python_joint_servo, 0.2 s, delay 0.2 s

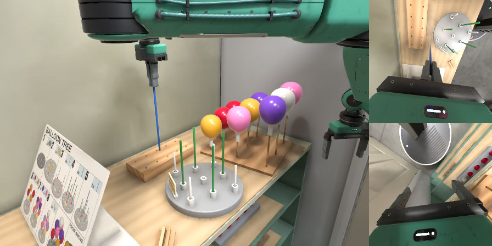R joints -36 -5 -28 137 -21 -105 45, 202 -99 121, 0 0 -100, 50 87 0, 110. L joints 96 67 -95 99 -87 91 -47, 569 433 397, 0 0 -100, -98 -19 0, 6. Torso joints 884. Base. Camera -136 722 569, 80 -45 -39, -51 -86 -5
right.servo_j([-0.622, -0.093, -0.495, 2.388, -0.364, -1.834, 0.793])
right.gripper.move(0.110)
left.servo_j([1.684, 1.171, -1.657, 1.733, -1.525, 1.583, -0.817])
left.gripper.move(0.006)
torso.move(0.884)
base.move(0.000, 0.000, 0.000)

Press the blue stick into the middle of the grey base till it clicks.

right.servo_j([-0.621, -0.093, -0.495, 2.388, -0.365, -1.835, 0.792])
left.servo_j([1.720, 1.238, -1.674, 1.986, -1.504, 1.581, -0.630])
left.gripper.move(0.000)
